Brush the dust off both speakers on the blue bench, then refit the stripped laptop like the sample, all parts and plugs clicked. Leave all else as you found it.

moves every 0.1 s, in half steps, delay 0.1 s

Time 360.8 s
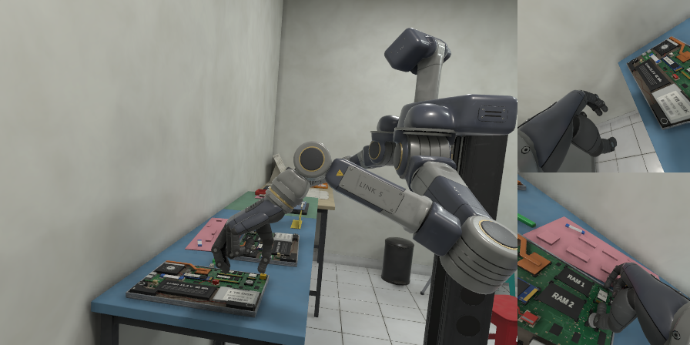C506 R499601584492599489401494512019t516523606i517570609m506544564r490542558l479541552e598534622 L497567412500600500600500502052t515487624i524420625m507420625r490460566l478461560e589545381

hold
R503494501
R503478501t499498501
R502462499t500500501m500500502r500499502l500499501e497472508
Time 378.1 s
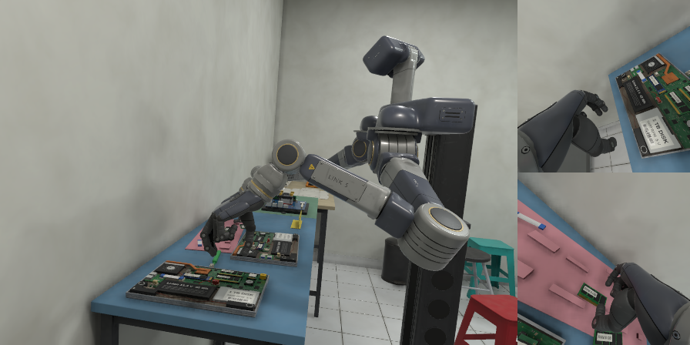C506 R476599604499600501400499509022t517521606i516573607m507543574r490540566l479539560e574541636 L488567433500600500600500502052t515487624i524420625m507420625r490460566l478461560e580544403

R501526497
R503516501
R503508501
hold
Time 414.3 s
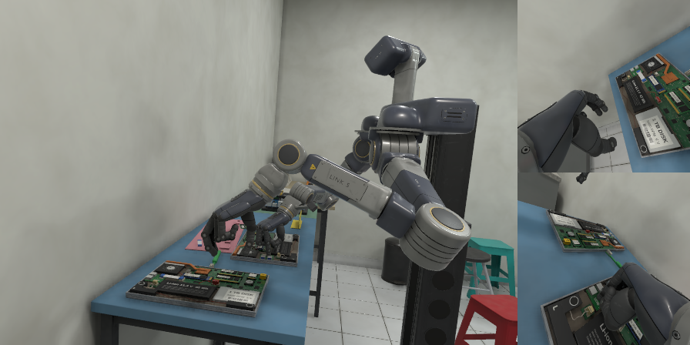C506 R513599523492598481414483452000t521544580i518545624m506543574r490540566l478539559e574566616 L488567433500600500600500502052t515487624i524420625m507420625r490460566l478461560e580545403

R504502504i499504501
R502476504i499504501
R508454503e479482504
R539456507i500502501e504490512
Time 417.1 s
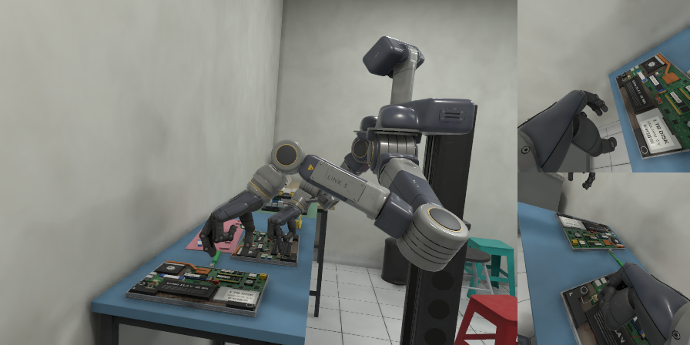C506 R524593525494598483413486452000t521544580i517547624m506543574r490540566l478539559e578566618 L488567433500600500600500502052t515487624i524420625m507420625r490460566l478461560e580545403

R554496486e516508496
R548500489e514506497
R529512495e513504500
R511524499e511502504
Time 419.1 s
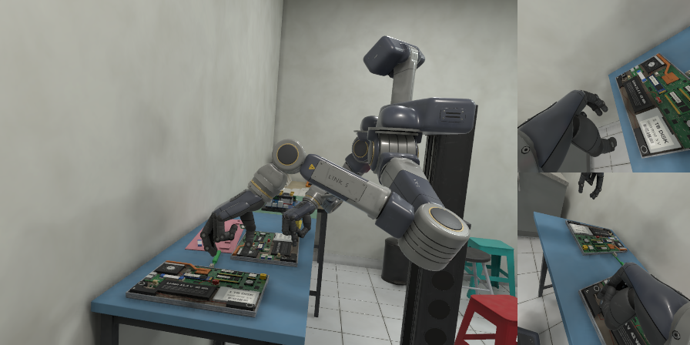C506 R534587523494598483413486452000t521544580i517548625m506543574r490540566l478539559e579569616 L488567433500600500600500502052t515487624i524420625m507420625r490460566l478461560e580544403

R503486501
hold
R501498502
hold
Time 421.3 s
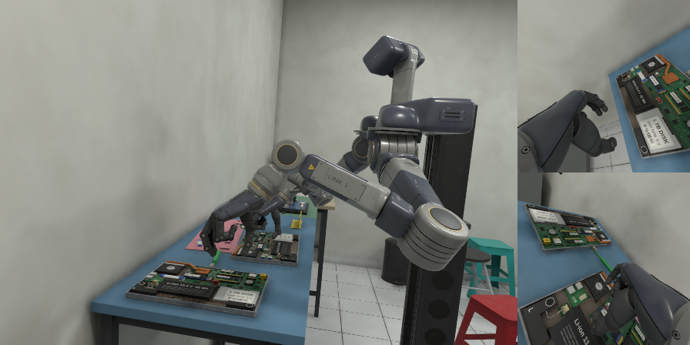C506 R506589533496599489408492461033t516513613i516579611m506543574r490540566l479539559e569563616 L488567433500600500600500502052t515487624i524420625m507420625r490460566l478461560e580544403

R396510542506512499500t500511496i501490499e453468492
R396512542506512499500t501510499i501495500e453468488
R396512542506512499500t501508500i501495500e453468481
R396512542506512499500t499496500i500499500e450466476
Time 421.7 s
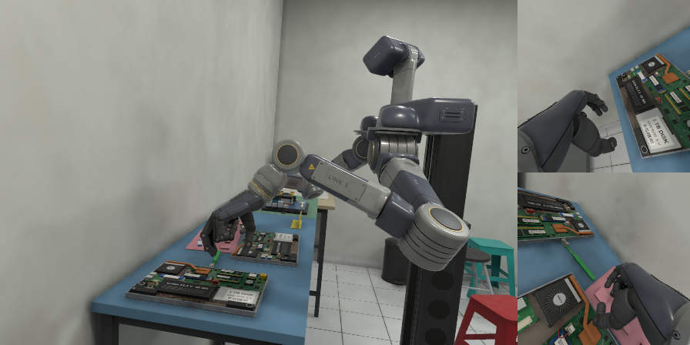C506 R482591541498600495405496469016t517525606i517569608m506543574r490540566l479539559e559556614 L488567433500600500600500502052t515487624i524420625m507420625r490460566l478461560e580544403

R396512542509512500500t499497499i500496499m500500497r500501498l500501498e449466470
R403514538507512501500t500500499i500498500m500501500r500501500l501500500e452468464
R418514533507510501500t501503500m500500501r500500501l500500501
R447512524t501504500
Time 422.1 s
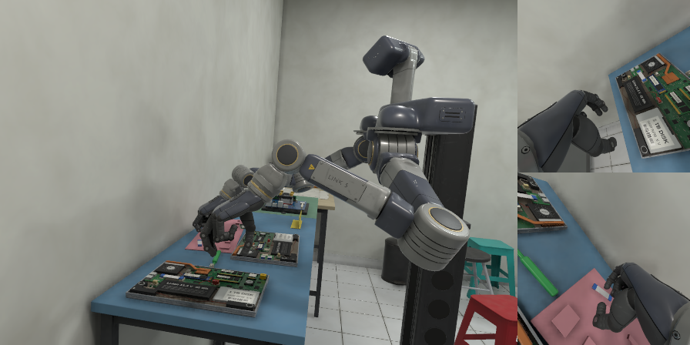C506 R460594549499600500403499478015t517525606i517566607m506544573r490541565l479539559e548548607 L488567433500600500600500502052t515487624i524420625m507420625r490460566l478461560e580544403

R477510512503502501500t500501500i500498500
R494506505t500502499i500496498m500500498r500500498l500500498
Rt500499500i500499500m500501500r500500499l501500500
Rt501501501i500501501r500500501
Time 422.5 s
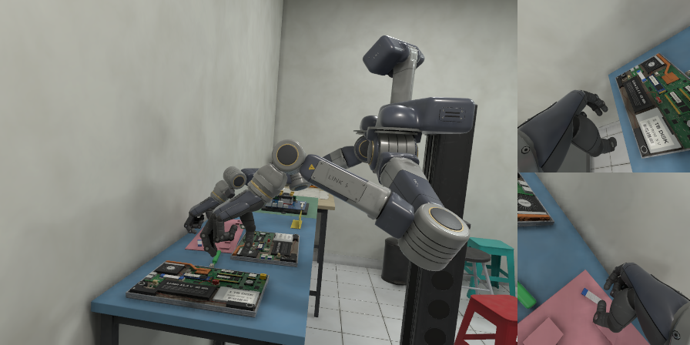C506 R454596552499600502402499479011t517527606i518564607m506543573r490540565l478539559e544546603 L488567433500600500600500502052t515487624i524420625m507420625r490460566l478461560e581544403

Rt500501501m500500501r500500501
Ri500501500
hold
R503502501
R503518501496502502500
R503534501492504502500
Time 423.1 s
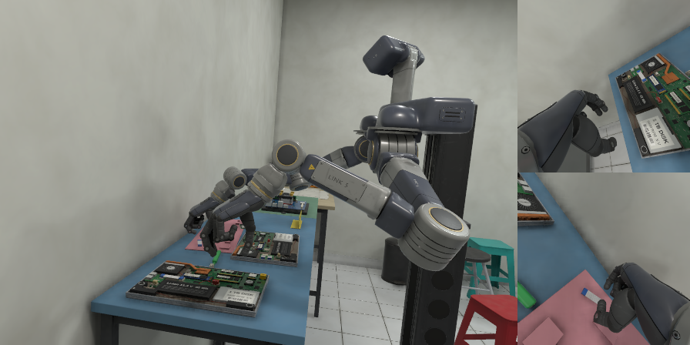C506 R454597551499600502402499479011t517528607i518565608m506544574r490540566l479539560e545547603 L488567433500600500600500502052t515487624i524420625m507420625r490460566l478461560e581544403

R504538503492504502500
R503532501
R503520501
R503510501
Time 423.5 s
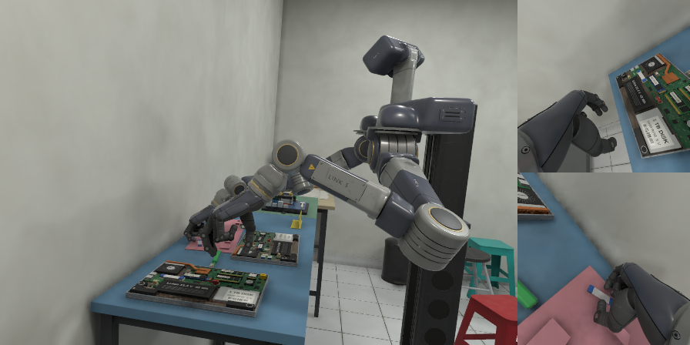C506 R454604551498600498402497481011t517528607i518566608m506544574r490540566l479539560e546550602 L488567433500600500600500502052t515487624i524420625m507420625r490460566l478461560e581544403

hold
hold
hold
Rt500504500i500496500
Ri500495500
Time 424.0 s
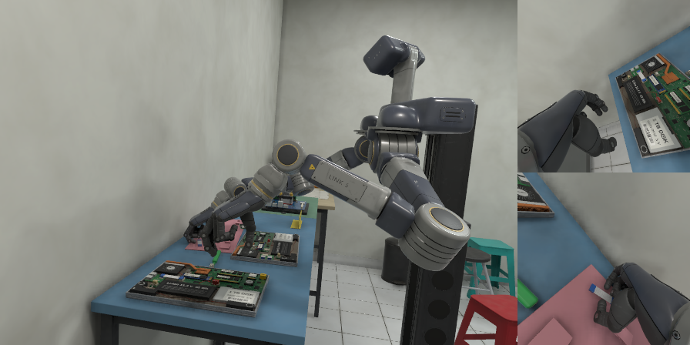C506 R454605551498600498402497481011t517528606i518566608m506544574r490540566l479539560e546551602 L488567433500600500600500502052t515487624i524420625m507420625r490460566l478461560e580544403

hold
Rt501503500i501495500
Ri501495500
Rt500502500
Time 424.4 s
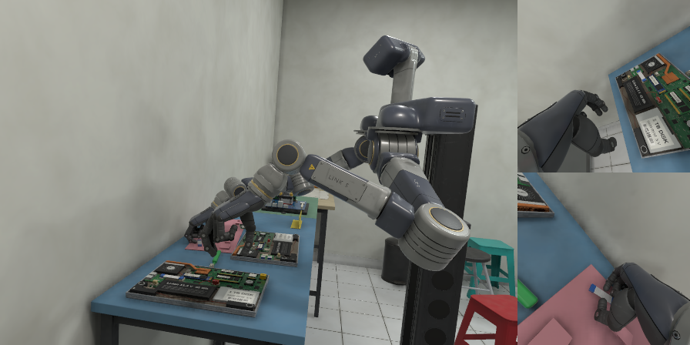C506 R454605551498600498402497481005t517532606i518560608m506543574r490540566l479539560e546551602 L488567433500600500600500502052t515487624i524420625m507420625r490460566l478461560e580544403

Rt500503500i500495500
Rt500500499i500499500
Rt500502498i500497498m500500498r500500497l500500498
Rm500500497l500500497
R504500500t501504499i501496498m500500497r500500497
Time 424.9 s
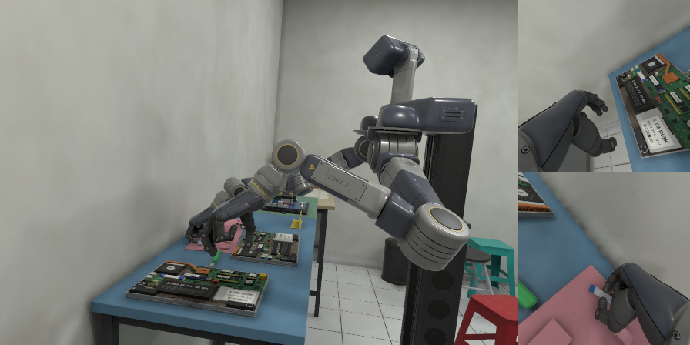C506 R454605551497600498402497481002t517533605i518558607m506543573r490540565l479539559e546551602 L488567433500600500600500502052t515487624i524420625m507420625r490460566l478461560e581544403

R504486500i501496499m500500497r500500497l501500497
R503472501t500502500m500500497r500500497
R502460504t500502499i500497499m500500497r500500497l500501498e494482510
R504458503498500501500m500500497r500500497l500500498e493482513
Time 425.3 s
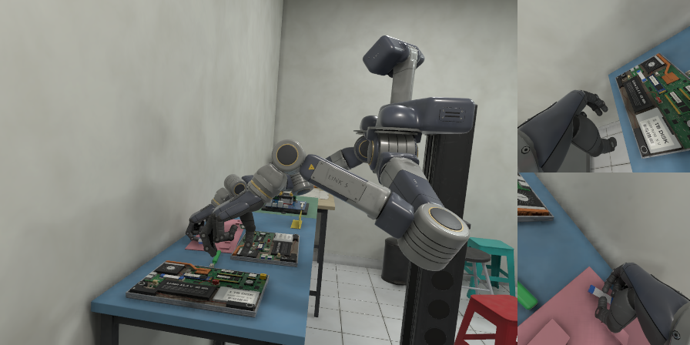C506 R454601551498600498402497481001t518534606i519557607m506544569r490540561l479539555e546550602 L488567433500600500600500502052t515487624i524420625m507420625r490460566l478461560e581544403

R503472501
R502488499m500500497r500501498l500501498
hold
hold
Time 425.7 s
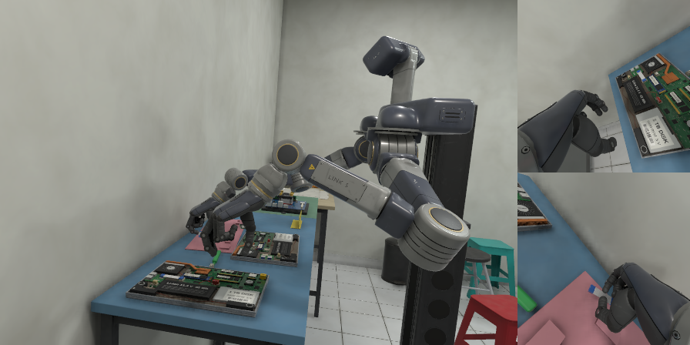C506 R454596551497600497402497481001t518534606i518557608m506544566r490540558l479540553e545548604 L488567433500600500600500502052t515487624i524420625m507420625r490460566l478461560e580545403

R536492491502506499500m500501499r499502499
R572484479501512497500
R595488470501516497500
R605496465500518496500e530528510
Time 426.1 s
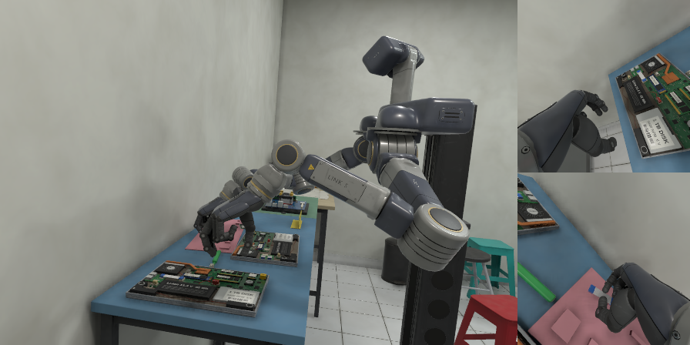C506 R464595548498600498401498487001t518534606i518557608m506544564r490542557l478541552e548550606 L488567433500600500600500502052t515487624i524420625m507420625r490460566l478461560e580545403

R611500462500520496500e527528504
R612500464502520495500e522530495
R612500464502520495500e519530488
R610500465502520495500e515528481
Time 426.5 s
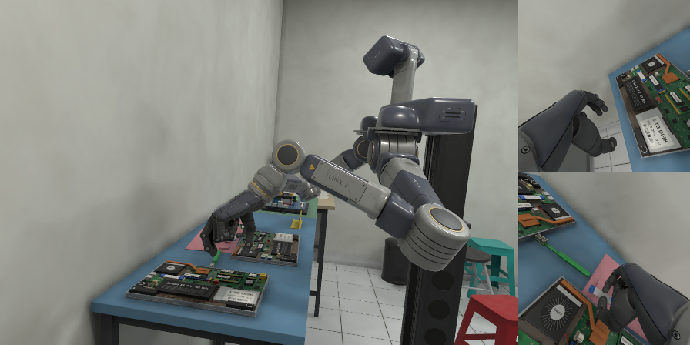C506 R491594539501600499400501504001t518534606i518557608m506544564r490542557l478541552e556558607 L488567433500600500600500502052t515487624i524420625m507420625r490460566l478461560e580545403

R605502465502518495500e512528476
R595508470502516495500e511528472
R568516479501512497500e510522479
R537522488501506497500
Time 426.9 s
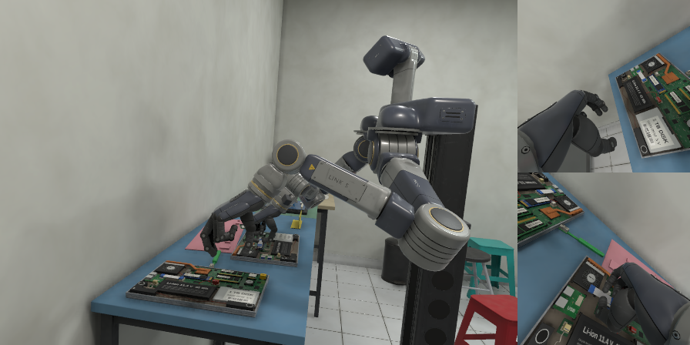C506 R509596533503600499401503515001t518534606i518557608m506544564r490542557l478541552e558563603 L488567433500600500600500502052t515487624i524420625m507420625r490460566l478461560e580545403

R516520496
R506512499
R503506501
hold
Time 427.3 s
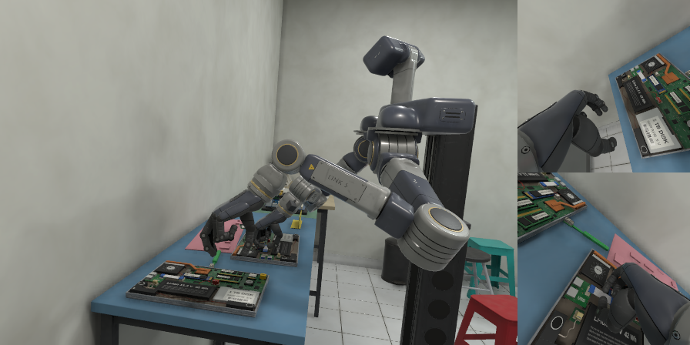C506 R512599532504600499401504516001t518534606i518557608m506544564r490542557l478541552e560566601 L488567433500600500600500502052t515487624i524420625m507420625r490460566l478461560e580545403

hold
hold
R503506501503502501500
R503512501507502501500
R504512500
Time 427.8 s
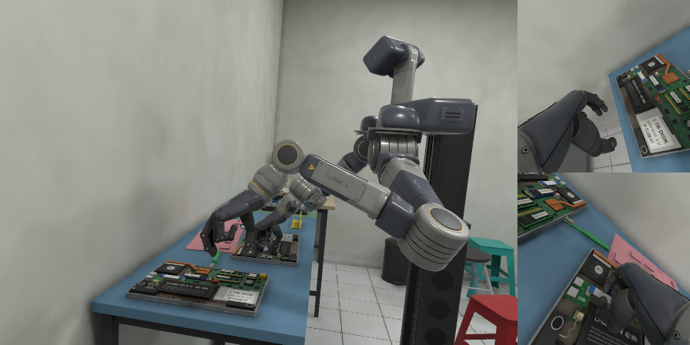C506 R512601532504600501402504517001t518534606i518557608m506544564r490542557l478541552e559566600 L488567433500600500600500502052t515487624i524420625m507420625r490460566l478461560e580545403

R503506501
hold
hold
Rt500501499i500498499
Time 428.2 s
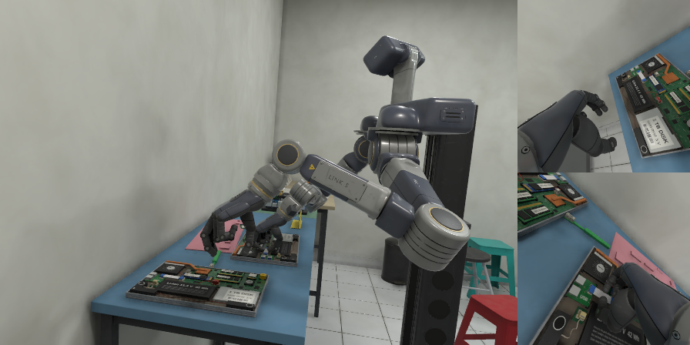C506 R512602532504600503402503517001t518534606i519557607m506544564r490542557l478541552e559566600 L488567433500600500600500502052t515487624i524420625m507420625r490460566l478461560e580545403

Rt500500501i500499500
Rt500498500i500501500
Rt500497500i500503500
Rt500495501i499505500
Rt500494502i499507500m500499503r500500502l500500502
Rt500497501i499507501m500499506r500500503l500500503
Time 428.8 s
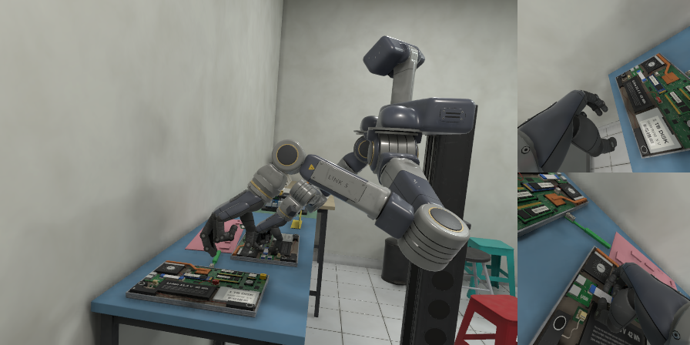C506 R512602532504600503402504517006t518531606i518560607m506544564r490542557l478541553e559566600 L488567433500600500600500502052t515487624i524420625m507420625r490460566l478461560e580545403

Rt500499500i499506501m500500506r500500504l500499503
R502492504m500500506r500500504l500500503
R502474504i499504501m500500504r500498504l500500502
R501460502i500500501m500500503r500498504
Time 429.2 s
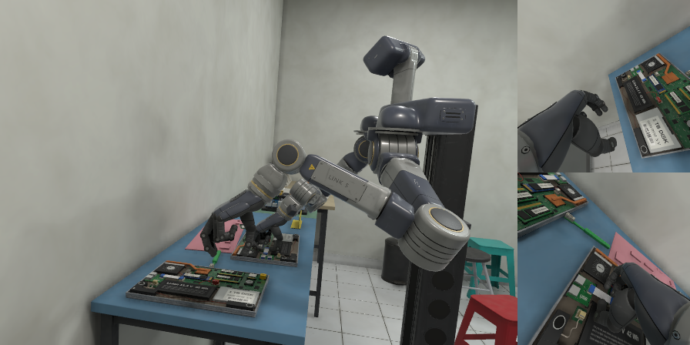C506 R512601533504600503402504517011t517529606i517566608m506544572r490542562l478540556e559566600 L488567433500600500600500502052t515487624i524420625m507420625r490460566l478461560e580545403

R502456499i500498500l500500501
R504466500
R503480501r500500501l501500501e489488501
Ri500499500
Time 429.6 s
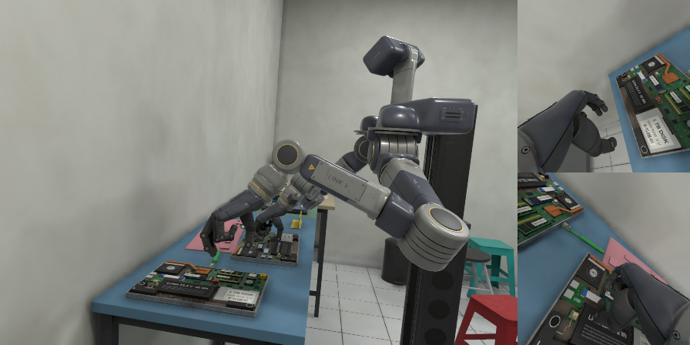C506 R512593532504600503402504517010t518529606i517565608m506544574r490540565l478541558e556564599 L488567433500600500600500502052t515487624i524420625m507420625r490460566l478461560e580545403

Rl501499501
hold
hold
R494500537500496500500t499492501i499508500l500499501
R485502577498492501500t499491501
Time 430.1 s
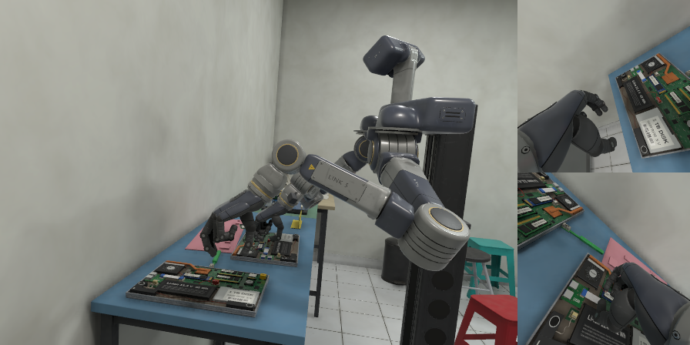C506 R512592532504600503402504517010t518529606i517565608m506544574r490540566l479540559e556563600 L488567433500600500600500502052t515487624i524420625m507420625r490460566l478461560e580544403

R480502602496490502500i499507500e562496583
R476502613499488503500t500497500e569488584
R474502616499486503500t500499499e575484577
R475502615499486503500e575480568
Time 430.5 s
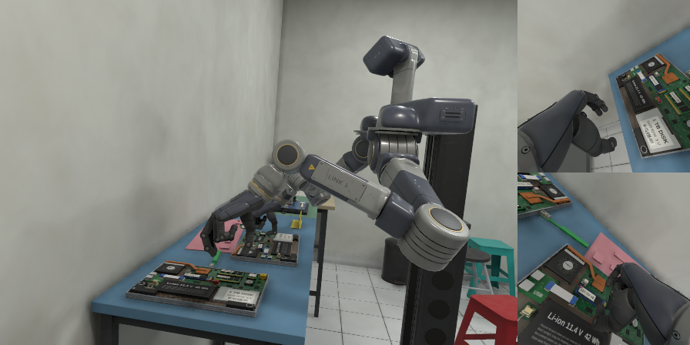C506 R506593556503600502400503508023t517520607i516573608m506544574r490540566l478539560e572561620 L488567433500600500600500502052t515487624i524420625m507420625r490460566l478461560e580544403

R475502615499488503500e572478558
R474502616498488501500e565474548
R474502616498488501500e554472540
R474502616499488503500e547472535
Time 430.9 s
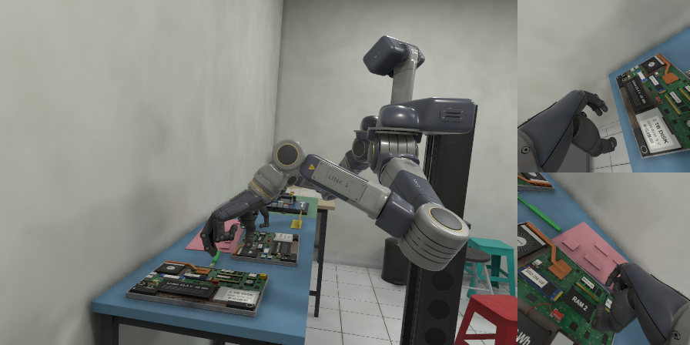C506 R501594578502600501400502499023t517520606i516573608m506544574r490540566l478539560e584557630 L488567433500600500600500502052t515487624i524420625m507420625r490460566l478461560e580544403

R475502615499488503500e538470530
R475502615499488503500e526470525
R476506608499488503500e516476519
R480508593499490503500e506482512
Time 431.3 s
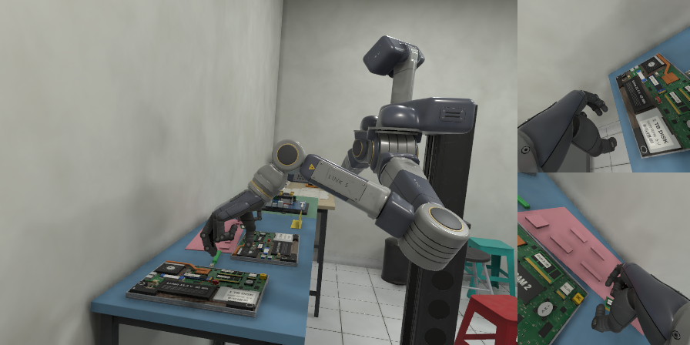C506 R494595603500600500400500490023t517520606i516573608m506544574r490540566l478539560e592550636 L488567433500600500600500502052t515487624i524420625m507420625r490460566l478461560e580544403

R488508560501492502500
R495506530501496502500
R500504509
hold
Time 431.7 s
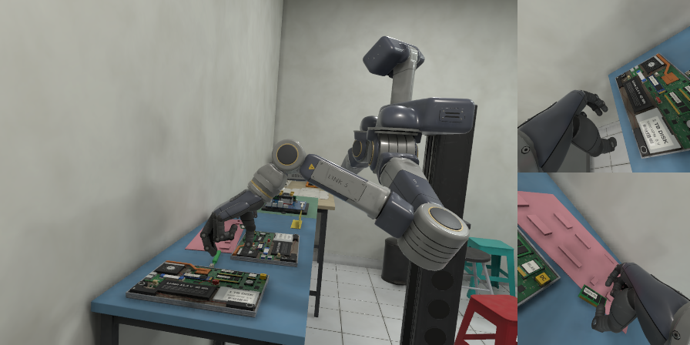C506 R490596617499600500401499485023t517520606i516573608m506544574r490540566l478539560e593548638 L488567433500600500600500502052t515487624i524420625m507420625r490460566l478461560e580545403

hold
R502498499
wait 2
R501516497
R503534496503500501500
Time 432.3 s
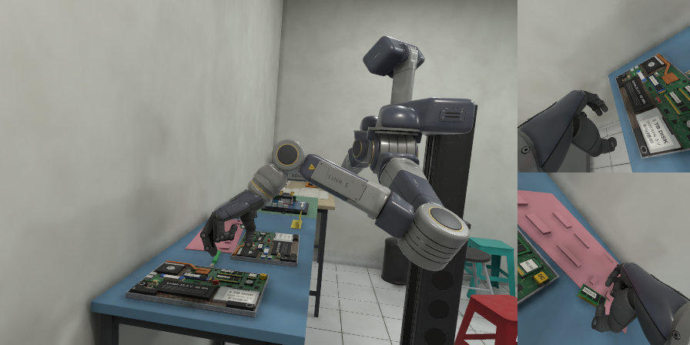C506 R490597618499600500401499485023t517520606i516573608m506544574r490540566l478539560e593548638 L488567433500600500600500502052t515487624i524420625m507420625r490460566l478461560e580545403

R501536497
R502530499
R502520499
R503510501
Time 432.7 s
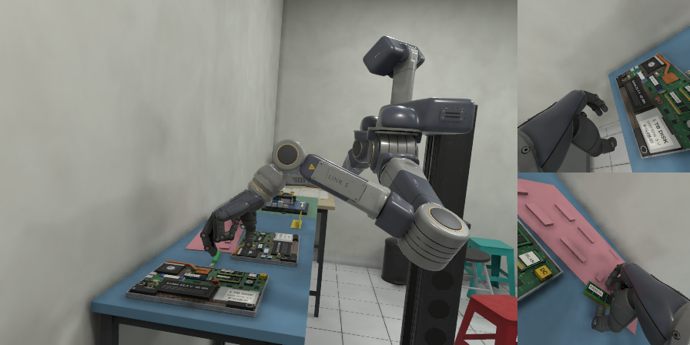C506 R490604617499600501401499485023t517520606i516573608m506544574r490540566l478539560e593552636 L488567433500600500600500502052t515487624i524420625m507420625r490460566l478461560e580545403

hold
hold
hold
Rt500505500i500495500
hold
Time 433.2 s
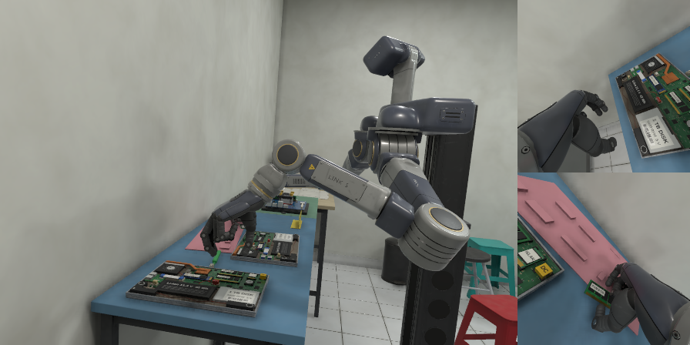C506 R490605617498600501401498485023t517520606i517573607m506544574r490540566l478539560e593552636 L488567433500600500600500502052t515487624i524420625m507420625r490460566l478461560e580545403

hold
Rt500502500i500495500
Rt500502500
Rt500497500i501496500
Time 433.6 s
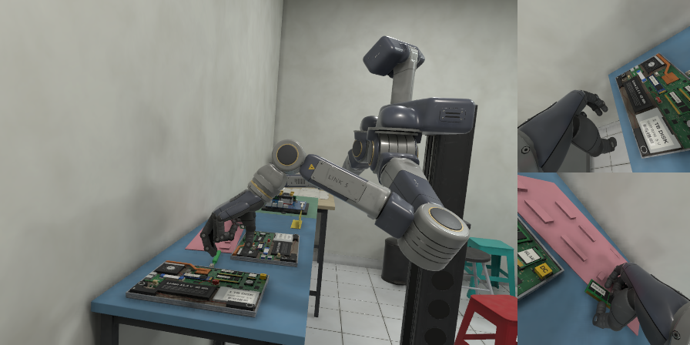C506 R490605617498600501401498485015t517525606i517568607m506544574r490540566l478539560e593552636 L488567433500600500600500502052t515487624i524420625m507420625r490460566l478461560e580545403

Rt500498500i500500501
Rt500501500i500498500r500500499l501500499
Rt500504499i500497499m500500497r500500497l501500497
Rt500504499
Rt501504499i501496499m500500497r500500497l501500497
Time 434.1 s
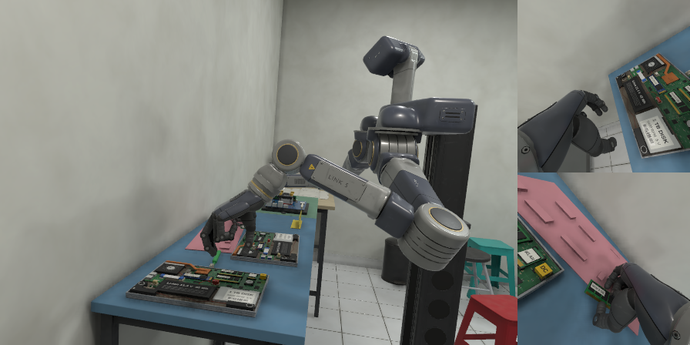C506 R490605617498600501401499485015t517525606i517566607m507544572r490540564l479539558e593552636 L488567433500600500600500502052t515487624i524420625m507420625r490460566l478461560e580545403

Rm500500497r500500497l501501497
R502492499t500503499m500500497
R502478499m500500497r500500497l500501498
R502464499e498482510
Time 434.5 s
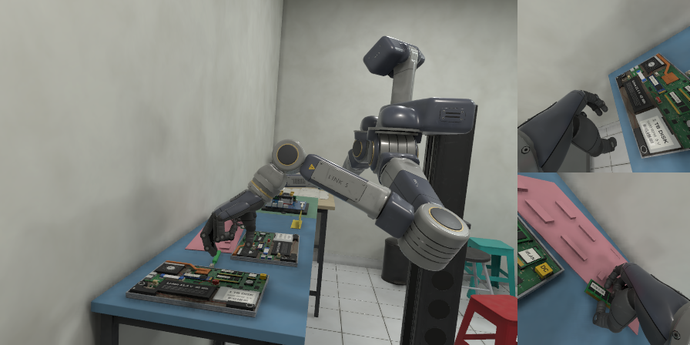C506 R490604617499600501401499485014t517526607i518566608m507544568r490540561l479540554e593552636 L488567433500600500600500502052t515487624i524420625m507420625r490460566l478461560e580545403

R502458499m500500497r500501498l500501498e497478513
R503466501e498482510
R502482499
R501492502m500501499r500501499
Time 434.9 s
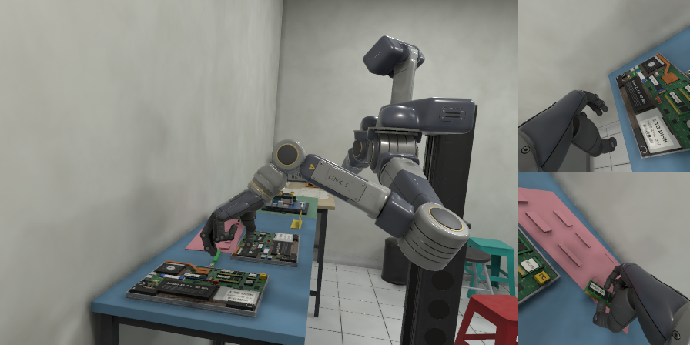C506 R490597617498600501401499485014t517526607i518567608m507544565r490541559l479541552e593548638 L488567433500600500600500502052t515487624i524420625m507420625r490460566l478461560e580544403

hold
hold
Rr500501499
hold
R508496480498504501500
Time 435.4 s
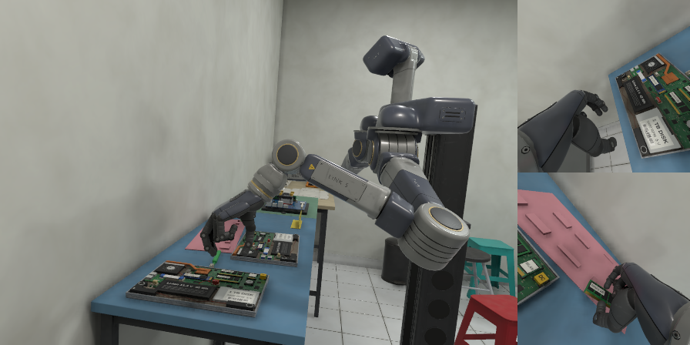C506 R490596617499600501401499485014t517526607i518567608m507545564r490542558l479541552e593548638 L488567433500600500600500502052t515487624i524420625m507420625r490460566l478461560e580544403

R519490445497508504500
R531488415497512504500
R538492398495514503500
R540496388493514504500e504542473
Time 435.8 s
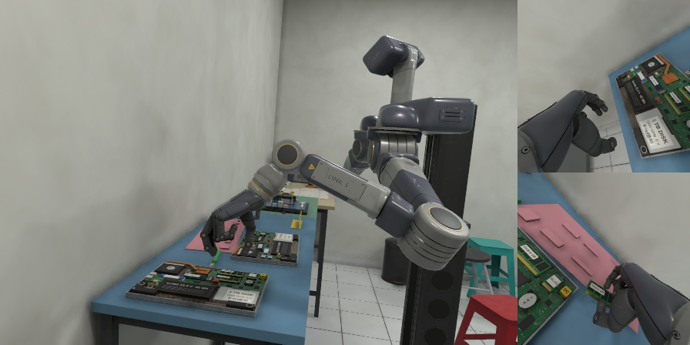C506 R495595604497600499400497492014t517526607i518567608m507545564r490542557l479541552e595552636 L488567433500600500600500502052t515487624i524420625m507420625r490460566l478461560e580544403

R540500388493516504500e496544466
R539502391495516503500
R538504393495516503500
R531510415494512501500
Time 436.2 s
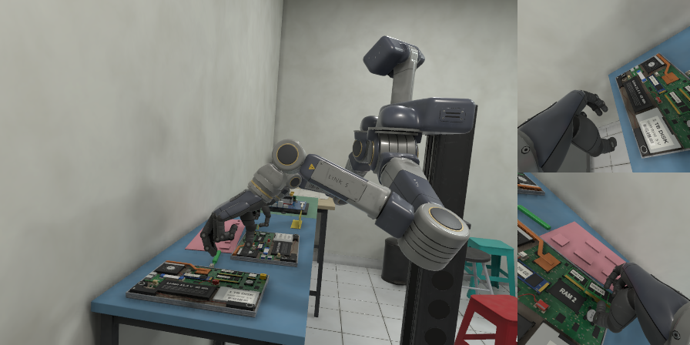C506 R505595576493600494400493505014t517526607i518567608m507545564r490542557l479541552e595565625 L488567433500600500600500502052t515487624i524420625m507420625r490460566l478461560e580544403

R519518445496508500500
R512522474
R505516493
R501508502
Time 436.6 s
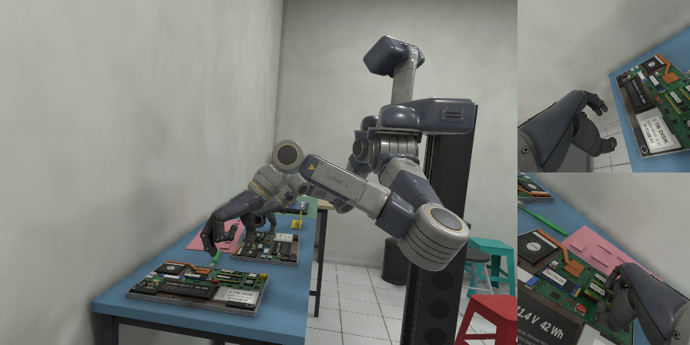C506 R507599568493599493401494509014t517526607i518567608m507545564r490542557l479541552e595569621 L488567433500600500600500502052t515487624i524420625m507420625r490460566l478461560e580544403

R501504502
R503502501
hold
hold
R502506504497500499500e500496504
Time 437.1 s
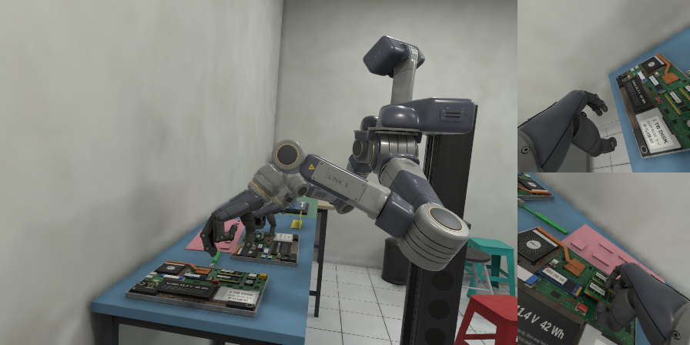C506 R507600568493599492401494509014t517526607i518567608m507545564r490542557l479541552e595570620 L488567433500600500600500502052t515487624i524420625m507420625r490460566l478461560e580545403

R503514505e503496505
R504512503499500498500e503498501
R503506501
hold
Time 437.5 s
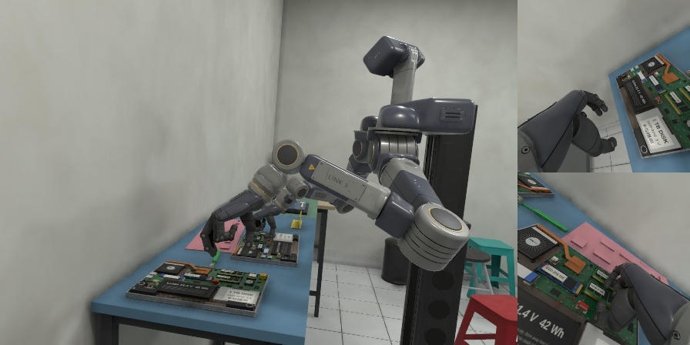C506 R507602569494599491401495509014t517526607i518567608m507545564r490542557l479541552e596569621 L488567433500600500600500502052t515487624i524420625m507420625r490460566l478461560e580544403

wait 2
Rt500501499i500498499
Rt500501500i500499500
Rt500498500i500502500
Rt500497500i500503500
Rt500496500i500504500
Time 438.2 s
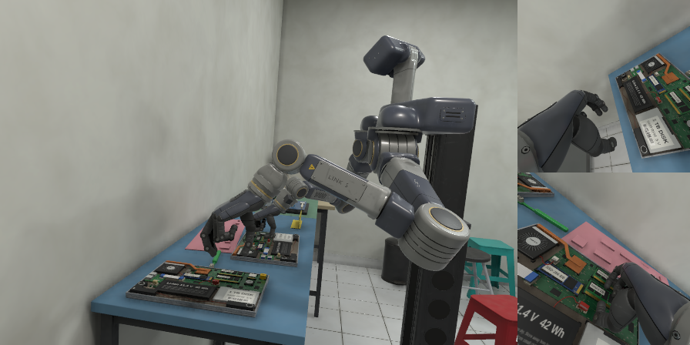C506 R508602569494599491401495509016t517525606i518567607m507545564r490542557l479541552e596569621 L488567433500600500600500502052t515487624i524420625m507420625r490460566l478461560e580544403

hold
hold
Ri499503501
R501488502i499503501
